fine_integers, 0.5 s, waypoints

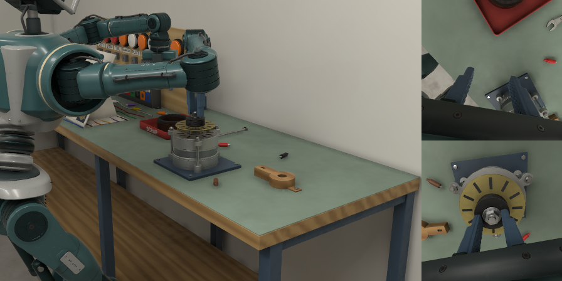R 423 -200 1021, 0 -1 -100, -12 99 -1, 30. L 452 46 1052, 1 -1 -100, 71 -71 1, 56. Base. Camera -467 -1500 1412, 56 77 -29, 81 -59 0
42272,-19985,102117,-1817,31340,-87,3045,45189,4561,105234,28951,11979,84,5576,0,0,0

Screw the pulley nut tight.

42260,-19981,102155,-18011,25792,-77,3045,45171,4552,105234,28946,11986,112,5576,7,-11,-1
